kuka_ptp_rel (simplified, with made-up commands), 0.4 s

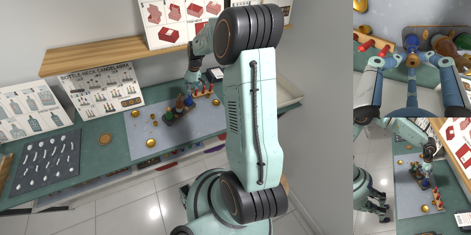R joints 10 35 88 2 51 -92, 547 -97 175, 1 0 -100, 15 99 1, 25, tips 0 -20 146, 18 11 146, -17 10 147. Torso joints 306. Base. Head -20 57. Camera 35 186 746, 51 -19 -84, -35 -94 0

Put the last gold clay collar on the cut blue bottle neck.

PTP_REL {A1 -0.03, A2 0.59, A3 0.17, A4 0.02, A5 -0.77, A6 0.00}
GRIP(9.6)
